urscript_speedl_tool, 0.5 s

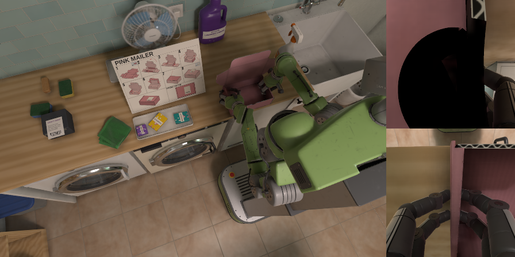R 425 1089 663, -2 100 7, -94 0 -34, 3, tips 18 -5 143, 18 14 144, -18 13 143, -18 -6 143. L 209 1078 626, -17 59 79, -98 0 -21, 33, tips 18 24 146, 18 -25 146, -18 -23 146, -18 26 146. Base. Camera 2021, 2 93 36, 100 -2 0

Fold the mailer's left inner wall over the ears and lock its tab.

speedl(in_tool([0.001, 0.000, 0.000, 0.00, 0.00, 0.00]), a=5) # right
rq_move(255) # right
set_thumb([0.000, 0.000, 0.000]) # right
set_index([0.000, 0.000, 0.000]) # right
set_middle([0.000, 0.000, 0.000]) # right
set_ring([0.000, 0.000, 0.000]) # right
speedl(in_tool([0.020, -0.001, 0.014, -0.01, -0.06, 0.00]), a=5) # left
rq_move(187) # left
set_thumb([0.000, 0.000, 0.000]) # left
set_index([0.000, 0.000, 0.000]) # left
set_middle([0.000, -0.002, 0.000]) # left
set_ring([0.000, 0.000, 0.000]) # left
set_base([0.000, 0.000, 0.000])
